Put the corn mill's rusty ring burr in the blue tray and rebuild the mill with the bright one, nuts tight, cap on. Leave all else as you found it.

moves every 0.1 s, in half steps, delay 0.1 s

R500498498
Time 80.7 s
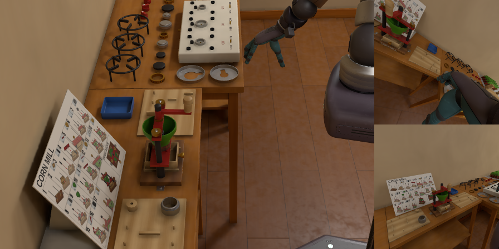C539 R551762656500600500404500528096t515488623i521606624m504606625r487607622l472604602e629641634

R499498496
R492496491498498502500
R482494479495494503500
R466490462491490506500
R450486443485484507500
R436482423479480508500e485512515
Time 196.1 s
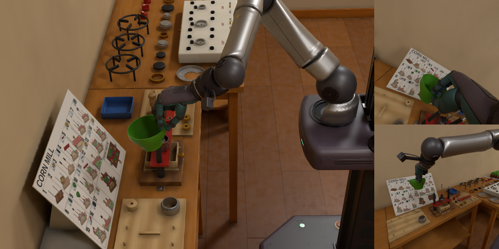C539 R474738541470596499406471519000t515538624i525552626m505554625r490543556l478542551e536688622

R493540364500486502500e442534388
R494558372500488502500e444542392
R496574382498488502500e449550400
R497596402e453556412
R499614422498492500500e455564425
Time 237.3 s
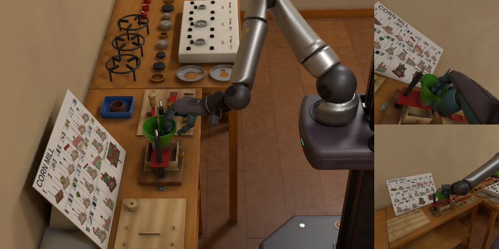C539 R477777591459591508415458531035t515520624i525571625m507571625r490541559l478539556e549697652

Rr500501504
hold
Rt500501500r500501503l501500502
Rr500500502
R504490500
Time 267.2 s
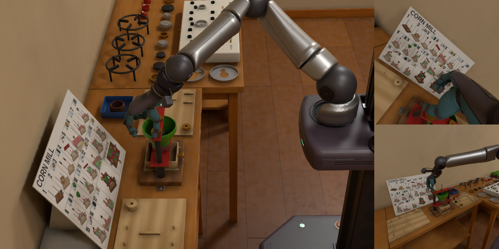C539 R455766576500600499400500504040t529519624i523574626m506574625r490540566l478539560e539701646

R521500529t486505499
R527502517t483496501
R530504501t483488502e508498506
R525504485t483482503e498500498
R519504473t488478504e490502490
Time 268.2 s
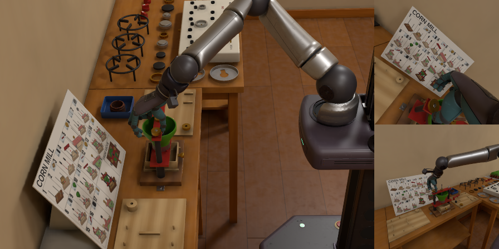C539 R458766575500600500400500504054t501505623i523574626m506574625r490540566l478539560e540700646

R478500505t516509502
R482500515t515516501
R489500524t510522500
R495500532t504525499
R503500534t498526498
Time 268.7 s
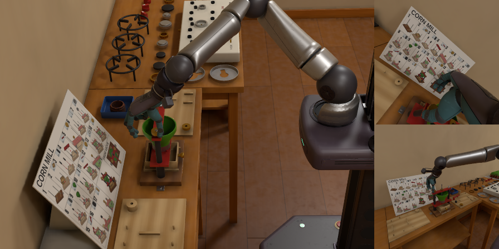C539 R456766576500600499400500504052t528507624i523574626m506574625r490540566l478539560e540701646

R511500532t495524498
R517500527t490521498e519500519
R523500517t487514499
R522500507t483509499
R518500499t480505500
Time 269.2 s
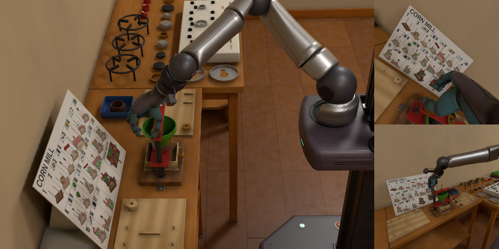C539 R458766578500600499400500504031t535528622i523574626m506574625r490540566l478539560e542700648

R512500492t478500501
R504500488t477496501
R506500486t477492501
R514502488t474491500
R524500499t474490499
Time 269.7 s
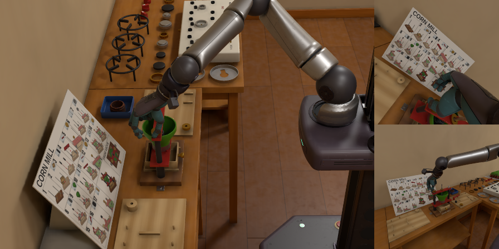C539 R460766573500600499400500504029t519531623i523574626m506574625r490540566l478539560e541699645

R535500521t477489499e521494517
R533498535t480489498e527496527
Rt487494498
Rt506498501
R506500502t516501503
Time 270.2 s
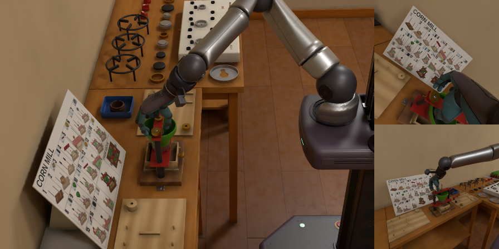C539 R464766577500600500400500504042t498517622i523574626m506574625r490540566l478539560e544698649

Rt516503502
Rt510502501
hold
R496498508
R485496523t501501500
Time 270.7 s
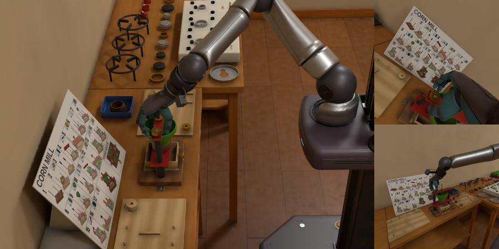C539 R464767577500600500400500504040t514519624i523574626m506574625r490540566l478539560e545698649

R475496527
R471498517
R478498499
R489500482
R495500476e481504485
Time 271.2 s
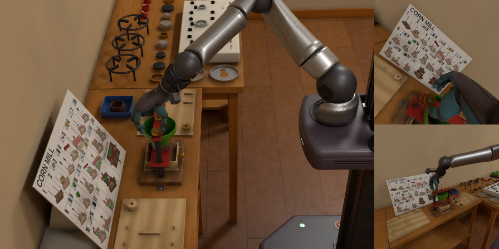C539 R460766579500600500400500504044t514515625i523574626m506574625r490540566l478539560e544699649

R495500470t503507500e479506483
R491500470t505509500
R483500473t508511500
R477500483t509515499
R474500495t508518499
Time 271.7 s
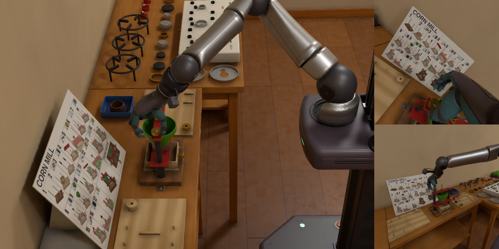C539 R459766575500600500400500504050t513509625i523574626m506574625r490540566l478539560e541700646

R476498509t504519498
R481498523t499516498
R491498530t496510498
R501498534t494504499
R511500532t492498500
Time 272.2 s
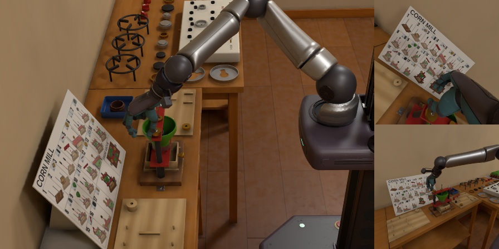C539 R455766576500600500400500504028t522532623i523574626m506574625r490540566l478539560e539701645

R519500525t492494501e517502519
R525502517t492489502
R528502505t493486502
R528502493t495482503
R523502479t498480503
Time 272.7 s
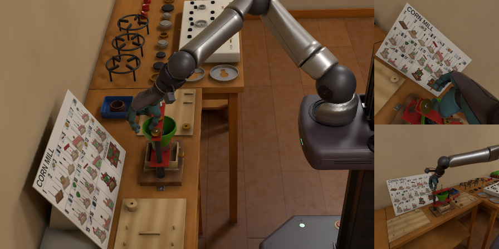C539 R457766581500600500400500504027t511532622i523574626m506574625r490540566l478539560e542700649

R517500469t502482503
R507500464t507487502
R497500466t510493501
R487500472t511500501
R481500485t509505500
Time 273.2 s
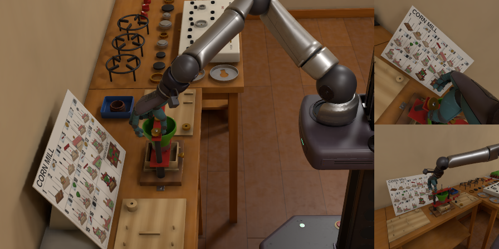C539 R459767576500600500400500504052t511507625i523574626m506574625r490540566l478539560e542699647

R478500497t507509500e484512493
R480500509t504512500e490514500
R483498519t501514499e496512506
R489498528t498515499e504508512
R497498534t495515499e511504518
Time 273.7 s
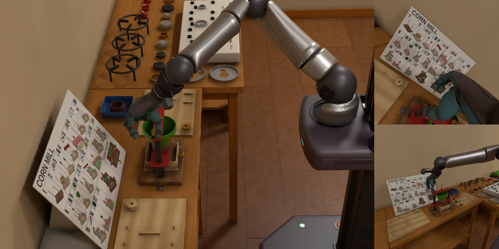C539 R456767575500600500400500504047t524512625i523574626m506574625r490540566l478539560e539701645

R505500536t493513499
R515500534t487510499
R523502527t484503500
R528502513t482495501
R530504497t484487502
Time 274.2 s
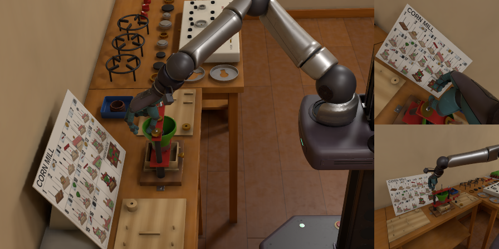C539 R456766580500600500400500505022t520537621i523574626m506574625r490540566l478539560e541701648

R525504483t489482503
R517502473t495480503
R507502468t501482503
R497502466t506486502
R489500470t510492502
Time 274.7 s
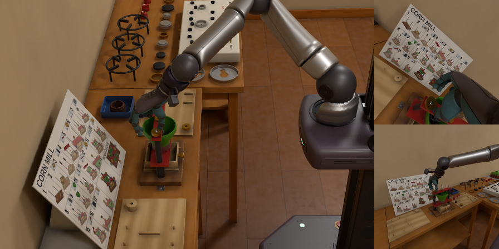C539 R459767577500600500400500504045t500514623i523574626m506574625r490540566l478539560e542699647

R483500479t515498502e477512485
R480500491t518504502
R480498501t520511501
R480498511t520517501
R487498516t519524500
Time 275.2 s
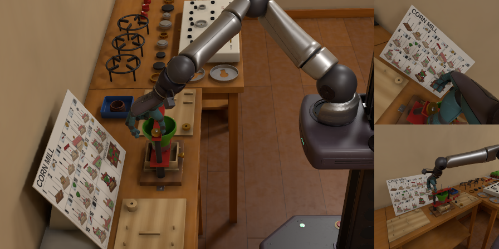C539 R457767576501600500400501503060t507499623i523574626m506574625r490540566l478539560e539701646

R493498520t517528499
R499498520t515533498
R505498516t512537497
R510498510t509539495
R514498502t506540494e510496506
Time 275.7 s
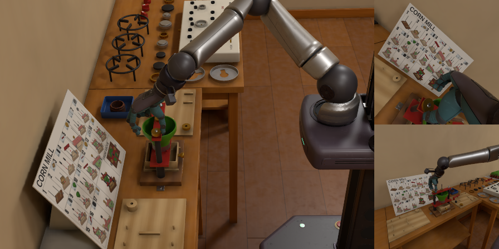C539 R458767580501600500400501503056t520503624i523574626m506574625r490540566l478539560e541701648

R512498492t504540492e504498500
R507498482t503539492e496498492
R499498474t502536491e487498484
R491498468t503535491e481498481
R493498466t505533491e481498479
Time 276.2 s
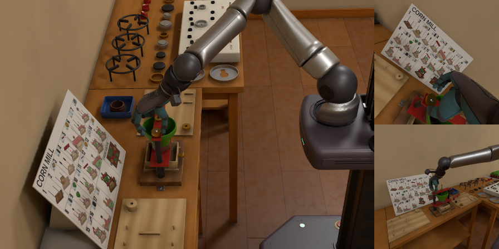C539 R461767578501600500400501503042t515517624i523574626m506574625r490540566l478539560e543700648

R499498468e487496482
R507496478500494502500e500498498
R516496493500480502500t513531492
R516496507500466502500t513529492
R515496516498458502500
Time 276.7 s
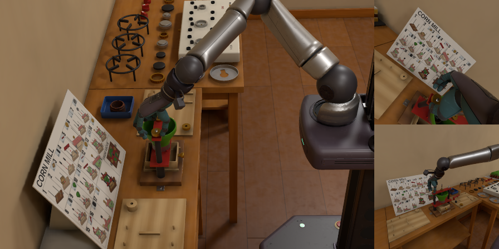C539 R463767575500600501400501498034t515525623i523574626m506574625r490540566l478539560e542699647

R508494514498460502500t507521493
Rt503516495
Rt500512496
Rt497509497
Rt496506498
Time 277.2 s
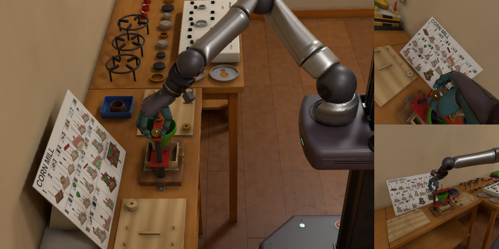C539 R465767577500600500402500478027t523532622i523574626m506574625r490540566l478539560e546703654

Rt494504499
Rt493502499
R500494502500492500500t493498501i500494500m500495500
R500496504500476500500t494496501e501528520
R500498506500462500500t496496501i500493499m500495500
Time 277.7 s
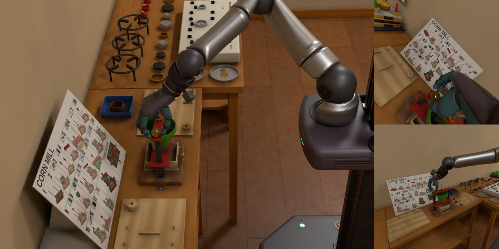C539 R464767577500600500403500476028t518528624i523571626m506571625r490540566l478539560e546703654

R500498504500454500500i500493500m500495500
R502498502500458500500t499499500i500494500m500495500
Ri501500500m500495500
Rt500499500i500501499m500495500
Rt500505499i499494498m500497498
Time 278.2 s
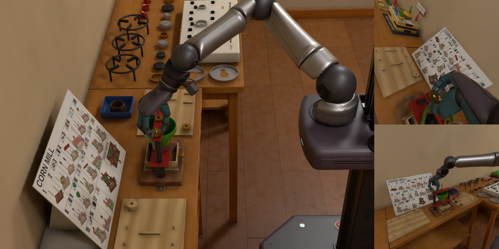C539 R464767577500600500412500453026t515525624i524567626m506565626r490540566l478539560e546711659

Rt501518496i498487497m500492496r500501498l501501498
R504500500500498500500t503528491i498482495m499487494r500500497l501500497
Rt503529489i498481494m499485494r500500497l501500497
Rt503529488i497480493m499485493r500500497l501500497
Rr500500497
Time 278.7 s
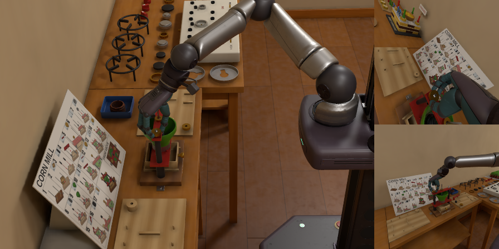C539 R464767577500600500412500452019t515529624i525565626m506563625r490540562l479539556e546711659

Rr500500497l500500498
Rr500500497l500500498
hold
Rt504528489i497479493m500486494r500501498l500501498
R504498498500508500500e498496496
R504498498500524500500e500480488
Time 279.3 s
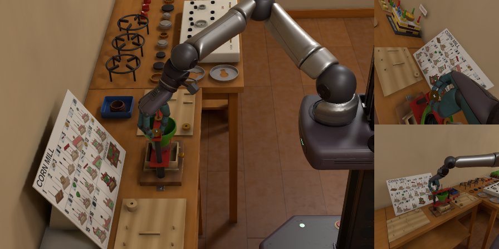C539 R464767577500600500412500452020t515529624i524565626m506563625r491540558l479540553e546711659

R504498498500538500500r499501498l500501499
R504498498500548500500
R504498500500552500500
R504500500500552500500t507529489i497481493r500502499l500501499e497448460
R504498502500554500500
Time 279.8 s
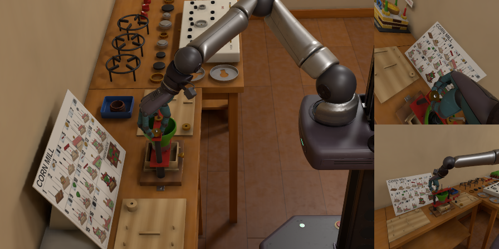C539 R464767577500600500403500475019t510529623i524563626m506564625r490542556l478541552e546703654

R504498502500554500500t511529489m499484493
R504498502500550500500e489466458
R504498502502540500500t513529488
R504498502502530500500
R504498502502524500500t514529488
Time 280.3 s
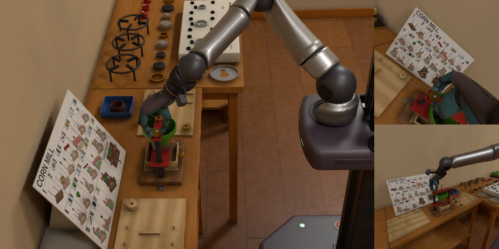C539 R464767577500600500400500505019t509530623i525563626m506564625r490543556l478542551e545697647

R504498502500522500500
R504498502500520500500t515529488i496481492
R504498502500520500500
R502498500500496500500
Rt516530488
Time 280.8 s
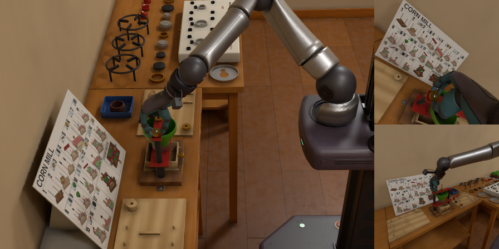C539 R464767577500600500401500516019t510530623i526562625m506564625r490543556l478542551e544695645

hold
Rt517530487i494481492
hold
Rt510517495i497489496m500491496
Rt500502500i502497500m500499500
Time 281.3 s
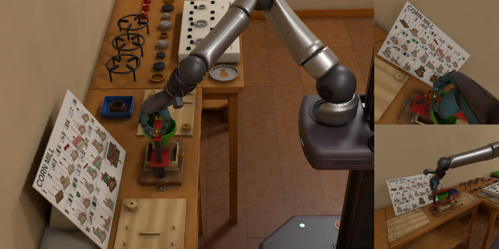C539 R464767577500600500401500512020t512529624i523564626m506563625r490543556l478542551e545695646

Rt499498500i503501500m500502500
Rt499497500i502503500m500504500
R504488500t501492499i500509499m500509499r500499502l500499501
R502466500t503486500i499515499m500515499r500498504l500498504e506494500
R502436506500496500500t503490501i498511500m500510500r500497505l501497504e518488507
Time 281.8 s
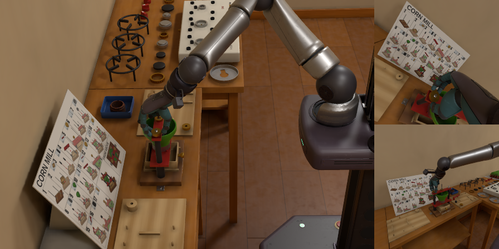C539 R464767577500600500401500512028t511525624i526568626m506568625r490543556l478542551e544695646

R504408514500484500500t503496501i498505500r500499506l501499505e533488521
R513400536500474500500e551492540
R524412571500468500500m501499500r500500504l500500503e570506568
R534440603500468502500e587524587
R540468627500472502500r500500502l500500502e595540597
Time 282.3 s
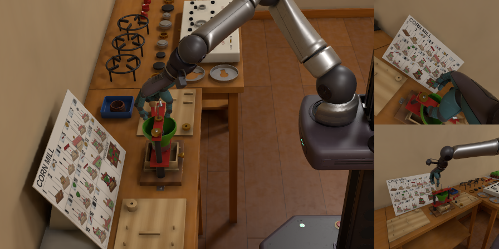C539 R466752581500600500400500502047t515516624i524578625m506578625r490541564l478540557e551693650

R545490639500476500500e599552597
R547500642500478500500r500500501l501500501e599562591
R547508642500478500500e599568583
R547516640500478500500e597574575
R547532636500480500500e590580565
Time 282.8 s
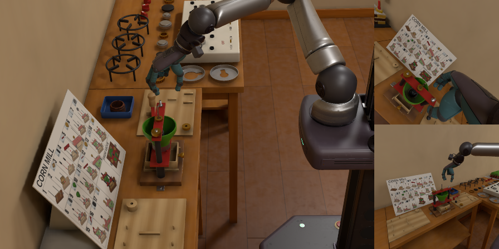C539 R474749609500600500401500483047t515516624i524578625m507578625r490540566l479539560e574705671

R542552629500482500500e584586557
R538576615500484500500e574588548
R531598593500486500500e557588538
R524618569502490500500e545584530
R518632543502492500500e529578523
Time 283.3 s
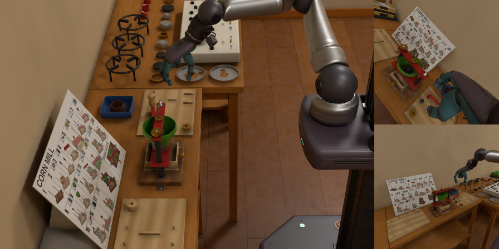C539 R481759631500600499404500473047t515516624i524578625m507578625r490540566l479539560e586719680

R511642524e517572517
R506646510e506570514
R504642502e500564510
R502630498e496564508
R502610496
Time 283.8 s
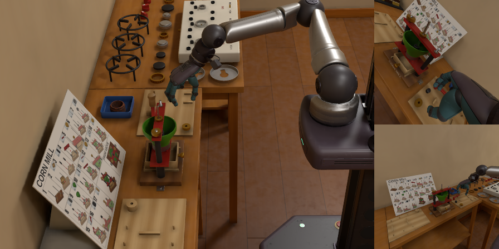C539 R483786637500600500405500470047t515516624i524578625m507578625r490540566l479539560e590733683

R502586496
R502560498
R502534498
hold
hold
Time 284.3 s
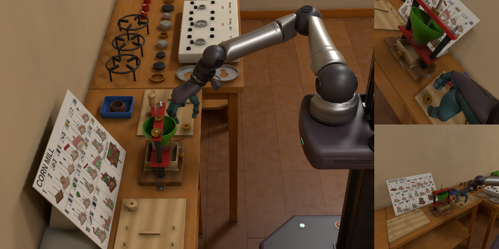C539 R483803637500600500405500470047t515516624i524578625m507578625r490540566l479539560e589741684

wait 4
R502498498
hold
hold
R504516498t500505500i500495500m500495500
R504532498
R504544498t500505500i500495500m500495500e502528502
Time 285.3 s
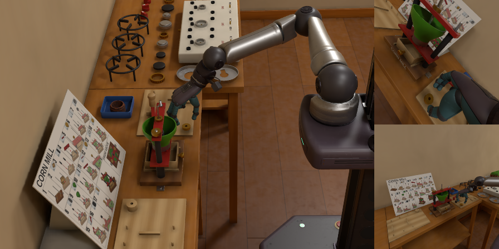C539 R483805637500600500405500470040t515519624i524574625m507574625r490540566l479539560e589742684

R504542498t500504500i500495500m500495500
R504530498t500504500i500496500m500495500
R502516498500502500500t500504500i500495500m500495500
R502506500t500504500i500495500m500495500
R502500500500500500500t500505500i500496500m500495500
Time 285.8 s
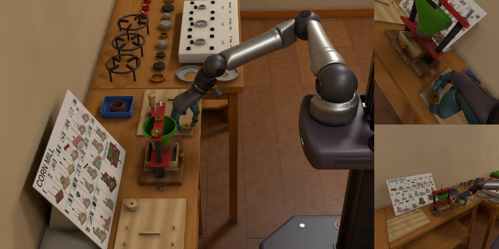C539 R484811637500600500405500470028t515524625i524568625m507568625r490540566l479539560e588745684

Rt500505500i500495500m500495500
Rt500500499i500495500m499500500
Rt500503499i500499500m500498499
R502496498t501510498i499498499m500496498r500500499l500500499
R502476498t501516496i499496498m500493497r500500497l500500497
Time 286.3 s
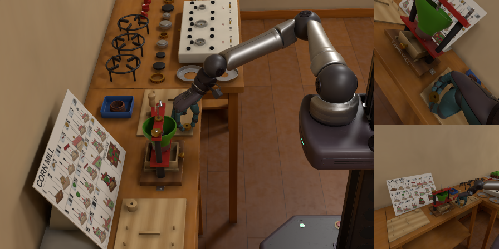C539 R484811637500600500405500470025t515525624i524564626m506565625r490540566l479539560e589745684

R502452498t501514497
R502420498i499494498r500500497l501500497e508460500
R502396498r500500497l501501498e506454498
R502374498t501514496i499493498m499492497l501501498e506446496
R502362498t501516495i499492498r500500497l500500498e506438494
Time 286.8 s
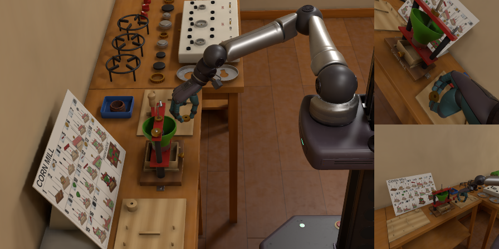C539 R484799637500600500405500470022t515527624i524565625m506565625r490540561l479540555e589740684

R500356496t501518495m500491497l500500498e504432492
R498354494500502500500t501517495r500501497l500500498e498430488
R494354486500506500500l500501498e489426484
R485358472500510500500r500501498e477420479
R470372453500518500500e459412471
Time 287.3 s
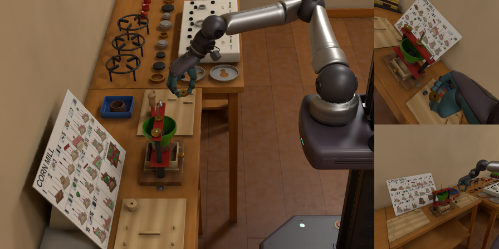C539 R482769635500600500404500472022t515528624i524565625m507564625r490541558l479541552e589724682

R456390431500526500500r499501499l500501499e439404460
R439420412500534500500e416402447
R430450398500540500500e402406435
R431484400500540500500r500501499e402424435
R441510414500534502500
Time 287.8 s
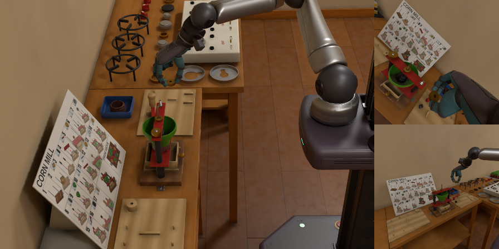C539 R471755620501600500400501493022t515528624i524565625m507564625r490542556l478542551e573707672

R460528441500524502500
R479534467
R494528486
hold
hold
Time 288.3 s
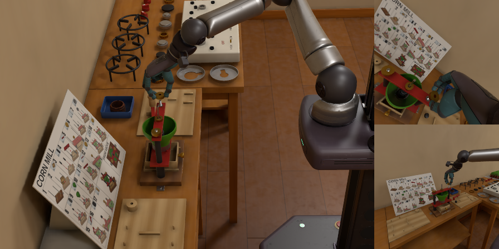C539 R466760613500600500400500504022t515528624i524565625m507564625r490543556l478542551e565703667

hold
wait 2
R502502500
R502506500
R502510500
R502512498
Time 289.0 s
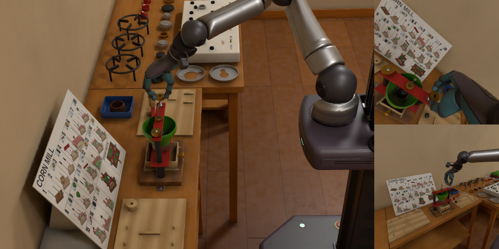C539 R466761613500600500400500504022t515528624i524565625m507564625r490543556l478542551e565703667

R502514498
R502514498
R502498500
hold
hold
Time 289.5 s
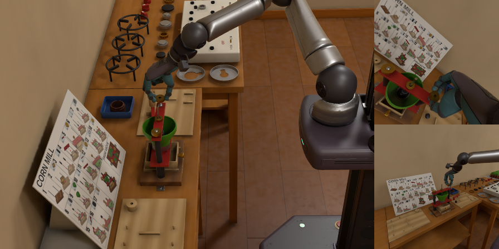C539 R466763613500600500400500504022t515528624i524565625m507564625r490543556l478542551e565703667

hold
hold
Rt503516495i498491497
hold
R502492500
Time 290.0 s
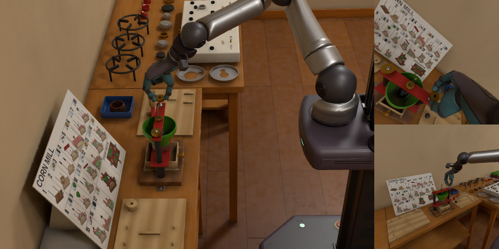C539 R466762613500600500400500504022t516528624i524565625m507564625r490543556l478542551e565703667

R502490500498500500500
R502490500
hold
hold
hold
